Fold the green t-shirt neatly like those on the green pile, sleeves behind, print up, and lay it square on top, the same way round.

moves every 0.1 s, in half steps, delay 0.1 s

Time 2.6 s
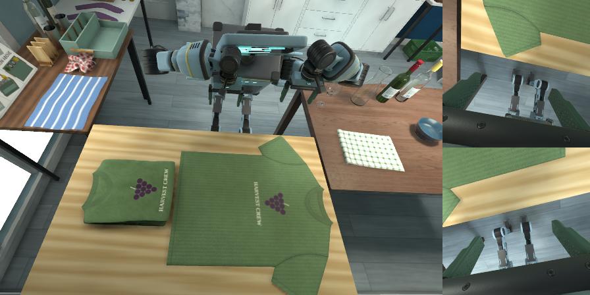C559 R517662404499600500400499502110e446629424 L592649402500600500400500501110e654631429

hold
R498500498500502500500 L502500498500498500500
R497500496500504500497 L503500495500496500497
R493500493500508500500 L507500493500492500500
R488500488500512500497 L510502488500488500497
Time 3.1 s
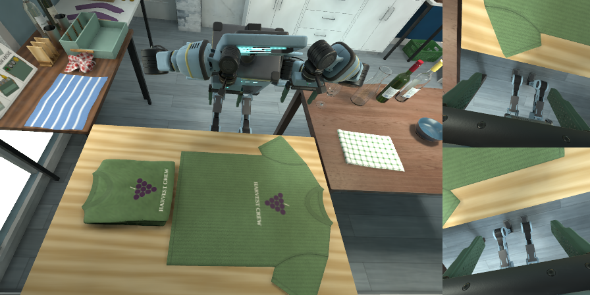C559 R516662403499600500400499505107e446629424 L592649401500600500400500499107e654631429

R483502482500516500500 L515502481500482500500
R478504477500522500496 L520504475500478500496
R475504471500528500500 L524508470500474500500e509502507
R473506470500530500496 L525512466500470500496e509502507
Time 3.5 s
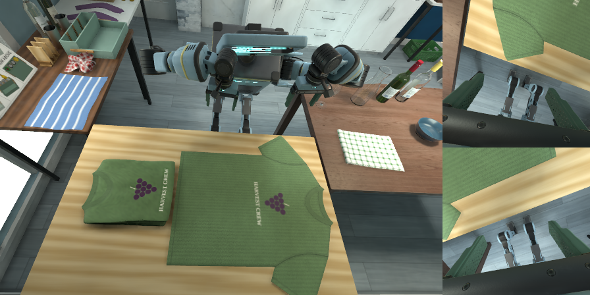C559 R512662399499600500402499519100e444630425 L596650397500600500401500484100e655631430

R471508468500532500500 L525514464500468500500
R468510464500534500496 L527518464500466500496
R468514464500532500500 L527524464500466500500
R470516464500532500496 L526524462500466500495
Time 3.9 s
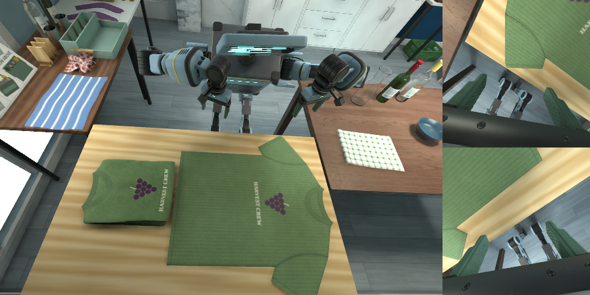C559 R505664392499600501409499542092e441631425 L602654389500600500408500460092e657633430

R470516462498532500500e489504506 L526528462500468500500
R470518462498532500496 L526530462500468500496
R470520464500534500500 L527532464500468500500
R470522462500534500495 L525532464498466500496
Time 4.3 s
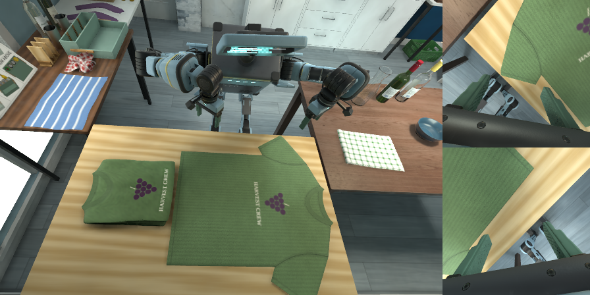C559 R500668385500600500421500561084e438633426 L607659382500600501419500441083e659636429

R470522462500532498500 L525536462498466500500e506510499
R470524462500532500496 L526538462500468500496e504510497
R470526460500532500500 L526538462500468500500e503516493
R472528460498532500496 L525540462500468500496e501516492
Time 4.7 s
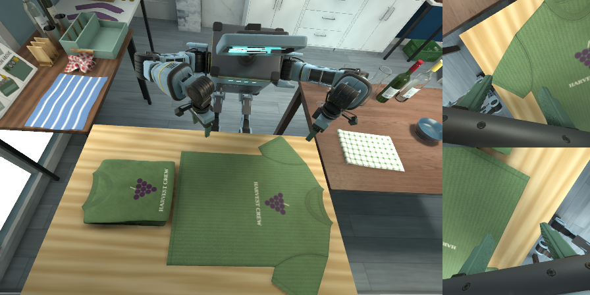C559 R493673377500600501438499579075e437636426 L613667374500600500436500423075e660639429

R472528460498534500500 L525542462500466500500e498514490
R470530460500534500496 L525542462500466500495e498516490
R470534460500532500500 L524546460500468500500e498518490
R470538460500530500495 L522552460500470500496
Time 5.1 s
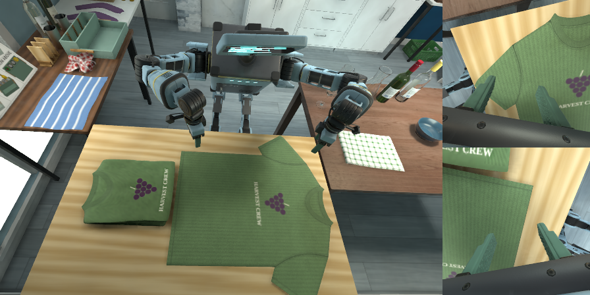C559 R486680367500600500463500593067e436639424 L620677364500600501461500408066e660643427

R469548458500530500500 L524560460500472500500
R471562456500528500496 L524570460500472500496
R473570458498526500500 L522574460498474500500
R476570461498524500500 L519572465498476500500
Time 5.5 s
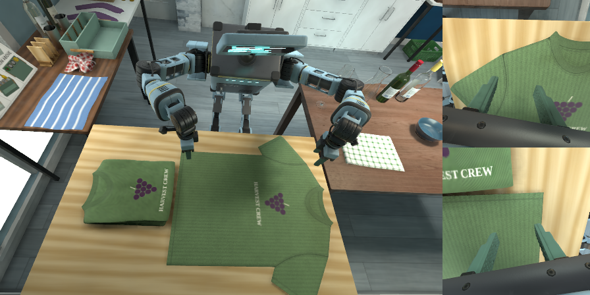C559 R479692358500600501484499599058e437644422 L625691355500600501482501402058e659648424

R479560469500522500500 L516562471500480500500
R484548476500518500497 L513550478500484500497
R487534482498512500500 L510536484500488498500
R492522489498506500500 L506522489498492500500
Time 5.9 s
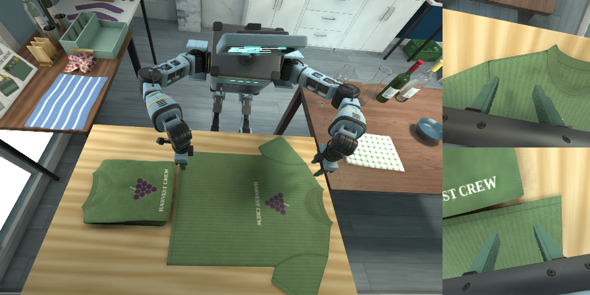C559 R475704351500600500500500600055e438650419 L628704350500600501496501400055e658654421

R497510494500502500500 L503510493
R500502498
R500500500
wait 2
R500502500 L500502500
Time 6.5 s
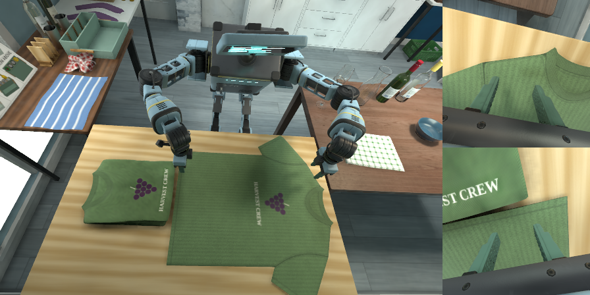C559 R474706350500600500501500600055e438652418 L629706349500600500498500400055e658656420

R500506498 L500506500
R497512496e502498500 L500514498
R497520494 L501520494
R497522494 L503522493
